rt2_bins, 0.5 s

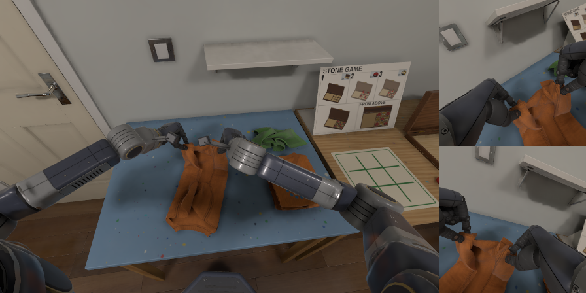R 531 15 949, 22 31 -92, 97 -12 19, 0, tips 16 37 126, 17 51 125, 7 45 63, -10 43 56, -22 42 51. L 545 142 948, 14 -36 -92, -98 11 -19, 0, tips 16 -35 125, 16 -54 126, 7 -45 63, -10 -43 56, -22 -42 51. Base. Camera 111 4 1460, 64 2 -77, 4 -100 0

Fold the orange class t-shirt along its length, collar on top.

0 82 134 124 125 111 130 255 128 128 128 128 128 128 128 128 128 128 128 128 128 128 128 81 134 125 126 111 128 255 128 128 128 128 128 128 128 128 128 128 128 128 128 128 128 128 128 128
